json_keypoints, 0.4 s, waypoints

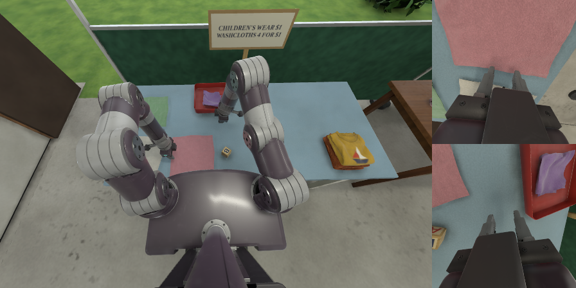R 523 -49 116, 34 8 -94, 94 -1 34, 42. L 323 242 57, 2 0 -100, -100 1 -2, 42. Base. Camera 2 -1 861, 42 -1 -91, -3 -100 0
{"right": {"points": [482.5, -58.2, 228.2, 493.6, -48.1, 105.2, 552.3, -49.0, 126.2]}, "left": {"points": [321.7, 242.4, 176.9, 292.7, 242.2, 56.4, 354.3, 241.4, 57.4]}, "base": [0.0, 0.0, 0.000]}

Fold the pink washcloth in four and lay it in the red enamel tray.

{"right": {"points": [482.2, -58.4, 228.2, 493.4, -48.3, 105.2, 552.0, -49.2, 126.2]}, "left": {"points": [313.5, 244.9, 172.4, 282.7, 244.9, 52.4, 344.4, 244.2, 52.4]}, "base": [0.2, -0.1, 0.000]}
